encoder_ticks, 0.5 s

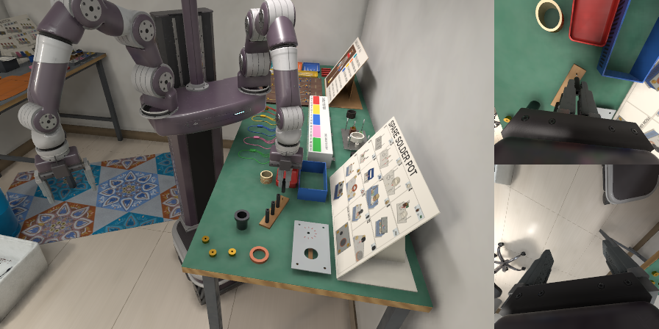R joints 60 13 38 96 0 33 -60, 239 -500 939, 0 0 -100, 0 100 0, 94. L joints -17 30 32 89 0 28 -22, 441 71 883, 1 0 -100, 64 77 1, 11. Torso joints 722. Base. Camera 1022 -396 1482, -70 40 -58, 50 87 0
2733,2196,2484,3137,2047,2424,1363,94,1853,2384,2415,3065,2044,2370,1794,11,722,0,0,2048

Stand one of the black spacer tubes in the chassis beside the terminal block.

2732,2196,2484,3137,2047,2424,1364,94,1971,2232,2417,3189,2045,2398,1675,8,722,0,0,2048
